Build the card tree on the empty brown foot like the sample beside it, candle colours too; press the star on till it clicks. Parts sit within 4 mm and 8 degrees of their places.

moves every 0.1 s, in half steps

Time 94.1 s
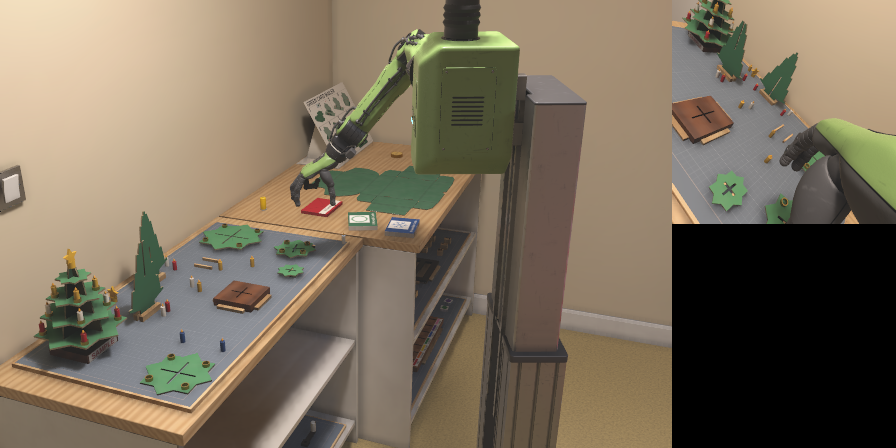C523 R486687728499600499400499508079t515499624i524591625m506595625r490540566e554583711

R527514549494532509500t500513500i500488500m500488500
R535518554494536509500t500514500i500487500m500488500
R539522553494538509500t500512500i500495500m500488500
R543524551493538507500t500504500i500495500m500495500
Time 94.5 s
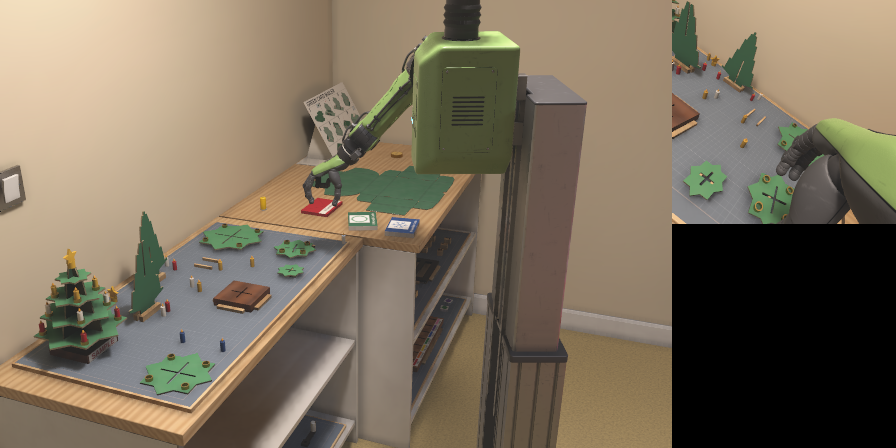C523 R493690739492600495405494532049t515515624i524577625m506581625r490540566e562590710

R545528547491538508500t500502500m500495500
R549530542491538508500t500503500
R551534538491540508500t501520496i499490498m500489497r500500498
R555538533490540507500t500506499i500497499m500497499r500500499
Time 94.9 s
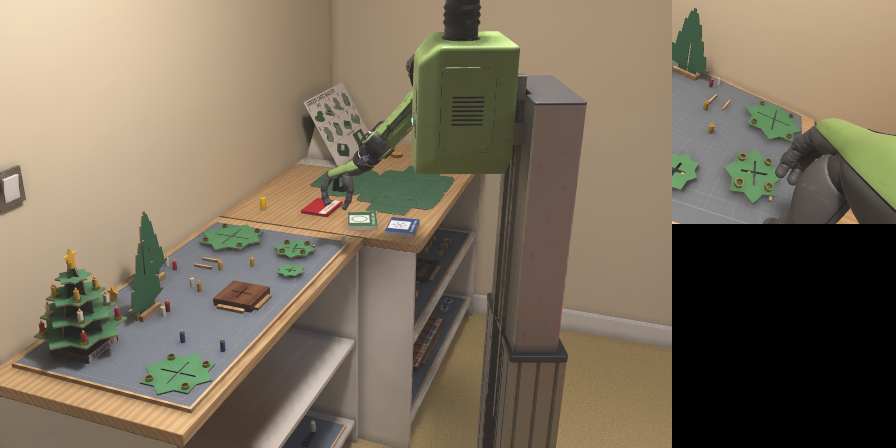C523 R503696748485598492418492557038t515521624i523574625m506575625r490540566e569599706

R555542526488538508500t500497500i500502500m500501500r500500501
R556544521488536508500r500500501
R552540514490532507500
R543536508493528504500
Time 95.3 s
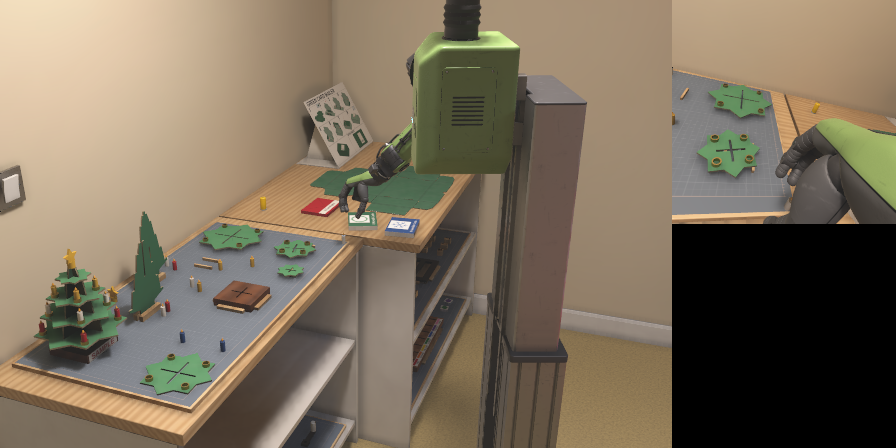C523 R514705752477597488436494576041t515519624i523575625m506575625r490540566e574608702

R531526504495520503500
R520518501497512502500
R510508501498506501500
hold
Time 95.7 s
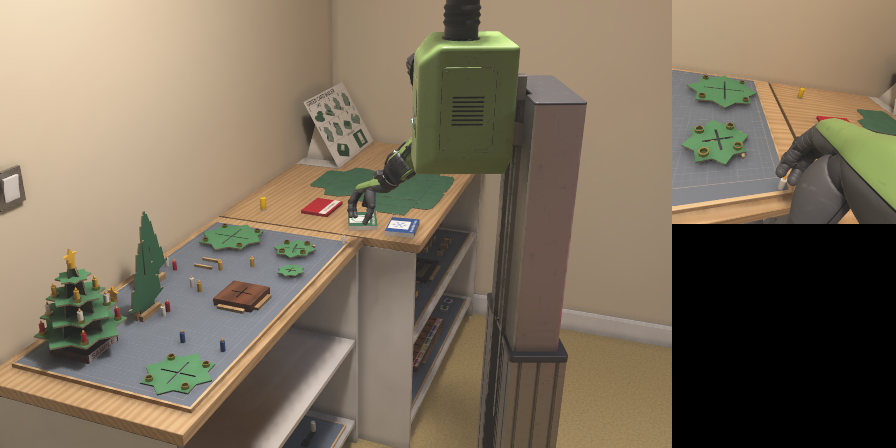C523 R518709753474596488444495583042t515518624i523575625m506575625r490540566e576612699

hold
hold
B505500500
B517500500
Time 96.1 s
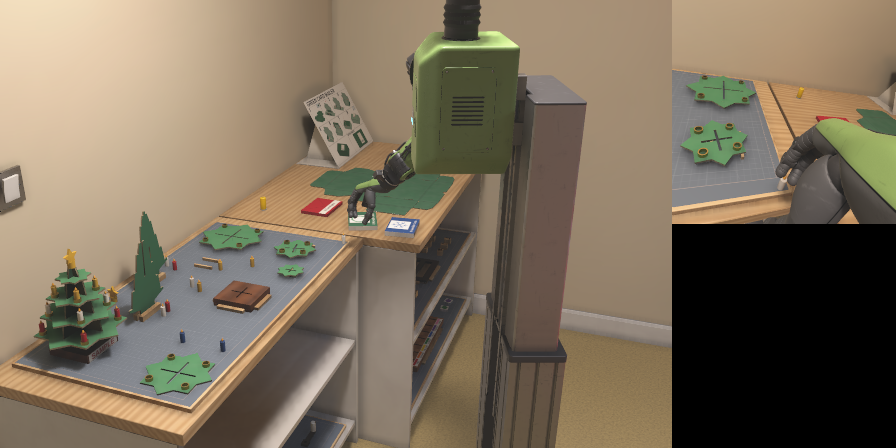C523 R518709753474596488444495583042t515518624i523575625m506575625r490540566e575612699

B533500500
R492502498 B546500500
B555500500
B558500500
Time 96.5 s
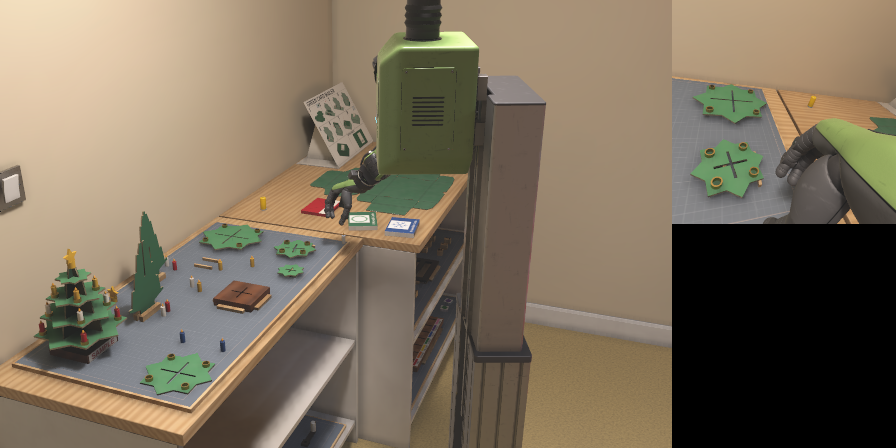C523 R498709753474596488444496583042t515518624i523575625m506575625r490540566e559612700

B555500500
B545500500
B531500500
R507498500 B514500501
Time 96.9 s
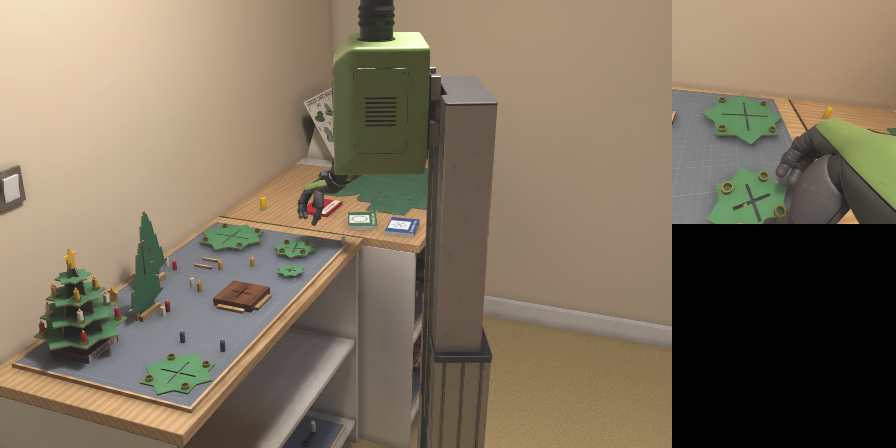C523 R480709754475596488444496583042t515518624i523575625m506575625r490540566e539612700

B503500506
B499500518
B499500533
R493500497 B500500547
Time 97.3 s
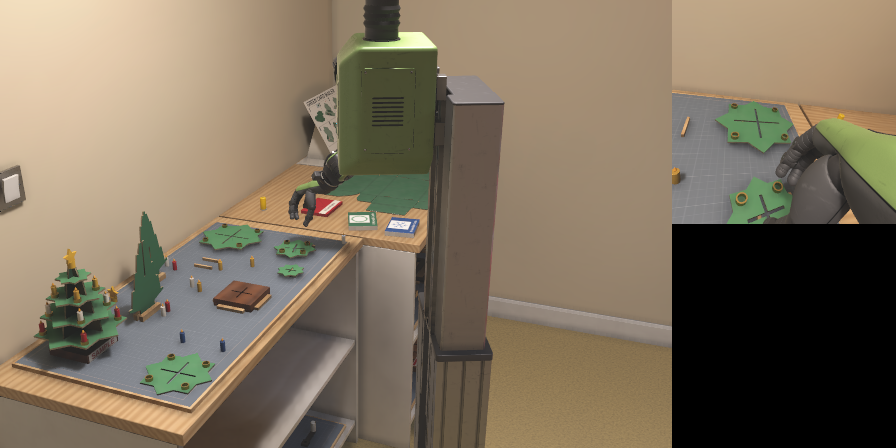C523 R472709750475596486439495579042t515518624i523575625m506575625r490540566e534612700

R489500497 B500500558
B500500567
R499498498 B500500574
B500500578
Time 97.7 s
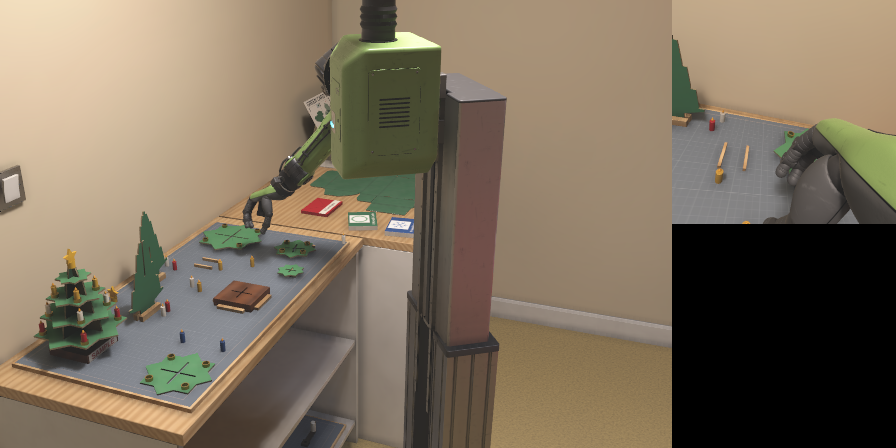C523 R439709735478596482425495566042t515518624i523575625m506575625r490540566e512612699

B500500579
R498500499 B500500576
B500500572
B500500564
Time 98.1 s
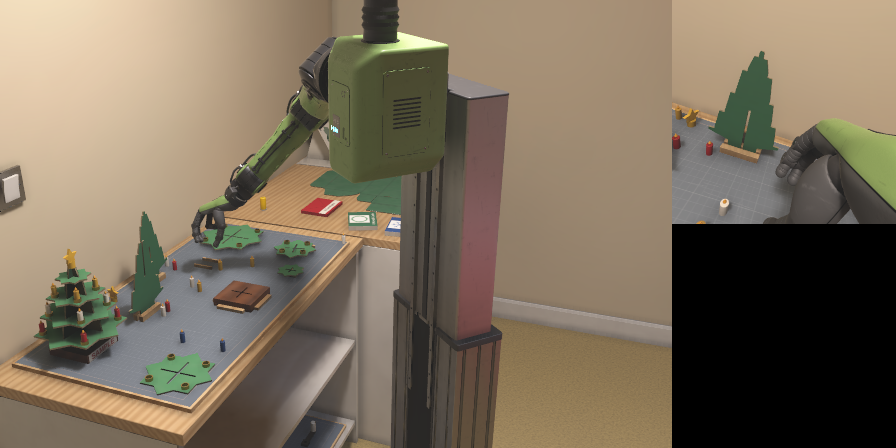C523 R409709711483596477413496548042t515518624i523575625m506575625r490540566e488612692

B500500555
B500500542
R502500502 B500500529
B500500514
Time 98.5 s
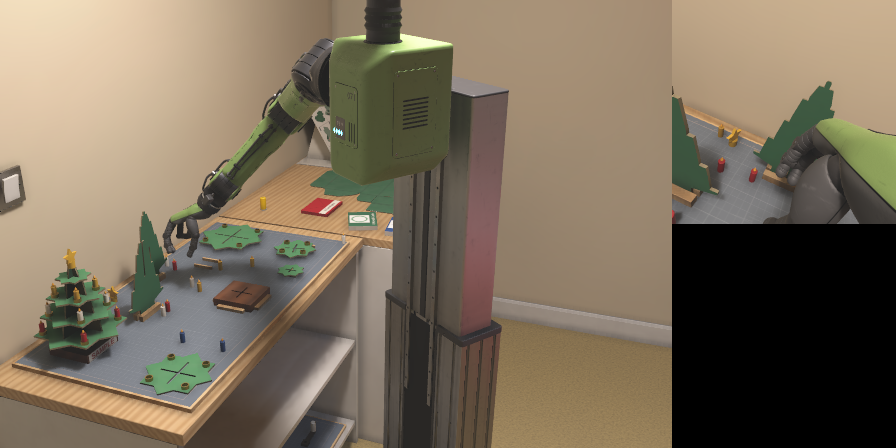C523 R396709697485596476408495538042t515518624i523575625m506575625r490540566e474612685

R504500504
hold
hold
hold
